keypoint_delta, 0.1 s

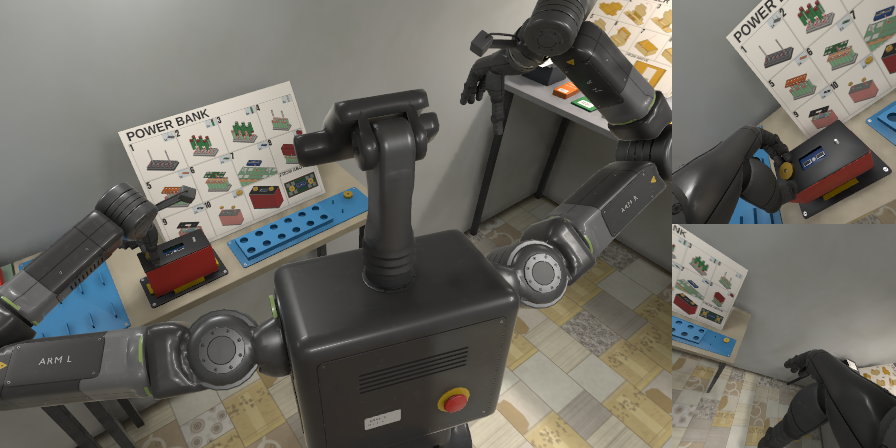R 265 421 764, 0 100 0, -27 0 96, 96, tips 15 -12 123, 21 106 124, 4 106 125, -13 107 122, -28 104 102. L -388 658 638, 1 100 0, 57 0 -82, 26, tips 15 -26 124, 24 -66 125, 6 -68 125, -10 -42 58, -22 -42 54. Base. Camera 761, -1 67 74, 100 2 0

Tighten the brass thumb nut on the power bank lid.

R500500500 L499500499519499517481499485t500501501i500499501m500500500r500502503l500500500 B500500500
